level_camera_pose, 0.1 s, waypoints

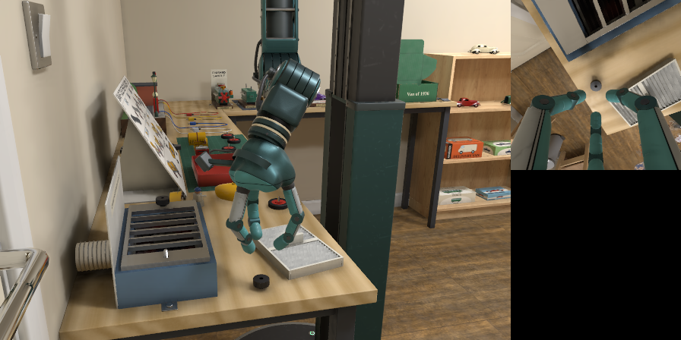R 9 314 629, 0 100 0, 69 0 72, 37, tips 0 -26 152, 23 13 152, -23 14 152. Base. Camera 401, 0 30 95, 100 0 0
R502578407500600500569500572037t500500500i500500500m500500500 B500500500

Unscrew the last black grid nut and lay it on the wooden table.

B451503428
